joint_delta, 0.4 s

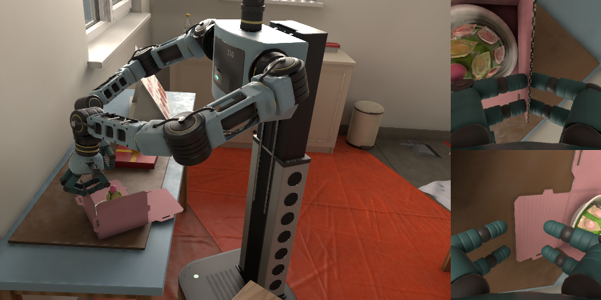R joints 53 45 -75 87 90 -64 -68, 467 -140 828, -8 45 -89, -16 88 45, 39, tips 19 -28 112, 19 27 111, -19 28 112, -19 -28 112. L joints 69 13 -85 71 63 -81 -111, 542 33 876, 15 2 -99, 98 16 15, 0, tips 19 9 106, 19 -5 104, -19 -5 104, -19 8 106. Torso joints 744. Base. Camera 579 951 1510, -39 -79 -48, -91 41 7

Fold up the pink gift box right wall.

R492499502498504508497500t500500500i500501501m500500500r500500500 L499508502511500502503500t500498498i500506495m500505497r500490491 B500500500
